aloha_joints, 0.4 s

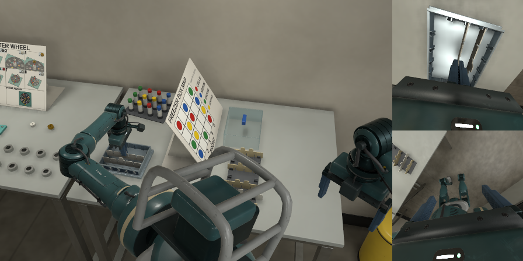R joints 135 33 -83 94 -46 115 -106, 328 -128 447, 0 0 -100, 0 -100 0, 110. L joints 88 99 -100 70 -85 78 -88, 264 703 53, 1 0 -100, -84 -54 -1, 1. Torso joints 407. Base. Camera -228 -261 1122, 50 54 -68, 72 -69 -2
[1.528, 1.736, -1.748, 1.220, -1.486, 1.362, -1.531, 0.01, 2.352, 0.572, -1.445, 1.643, -0.811, 2.008, -1.850, 1.00, 0.407, 0.000, 0.000, 0.000]

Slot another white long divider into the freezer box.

[1.517, 1.731, -1.764, 1.214, -1.473, 1.337, -1.534, 0.00, 2.352, 0.572, -1.445, 1.643, -0.811, 2.008, -1.850, 1.00, 0.407, 0.000, 0.000, 0.000]
